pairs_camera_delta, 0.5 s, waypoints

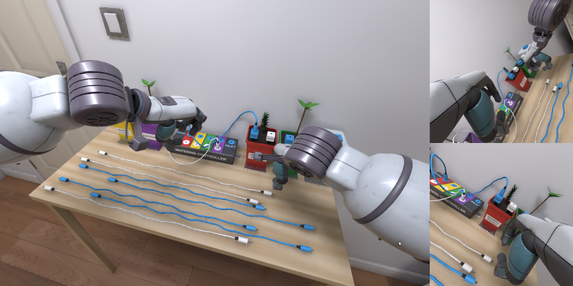R 192 111 626, -3 76 65, 25 -63 74, 10, tips 24 37 133, 26 80 135, 9 54 93. L -80 -13 542, 4 54 84, -73 59 -34, 12, tips 24 -35 133, 26 -81 135, 8 -54 93. Base. Camera 578, 2 -76 -65

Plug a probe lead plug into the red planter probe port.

R: position x=+1 y=+46 z=+42 rotation rx=-0.7 ry=+0.2 rz=+0.1 grip=-1 thumb thumb_x=+0 thumb_y=+0 thumb_z=+0 index index_x=+0 index_y=+0 index_z=+0 middle middle_x=+0 middle_y=+0 middle_z=+0 | L: position x=+25 y=-1 z=-7 rotation rx=+0.5 ry=-0.5 rz=-0.1 grip=-1 thumb thumb_x=+0 thumb_y=+0 thumb_z=-1 index index_x=+0 index_y=+0 index_z=+0 middle middle_x=+0 middle_y=+0 middle_z=-1 | base forward=+0 left=+0 turn_left=+0.0
